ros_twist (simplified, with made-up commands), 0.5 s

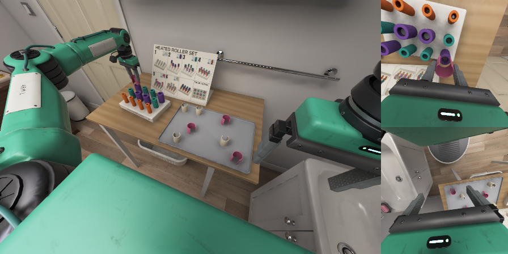R 269 -104 347, 0 1 -100, 0 100 1, 110. L 664 619 151, 1 0 -100, 13 99 0, 43. Camera 126 31 559, 59 24 -77, 38 -92 0

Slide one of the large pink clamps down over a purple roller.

right_twist: {linear: {x: 0.000, y: 0.000, z: 0.000}, angular: {x: 0.00, y: 0.00, z: 0.00}}
right_gripper: {position: 0.110}
left_twist: {linear: {x: -0.001, y: 0.004, z: -0.016}, angular: {x: 0.00, y: 0.00, z: 0.00}}
left_gripper: {position: 0.039}
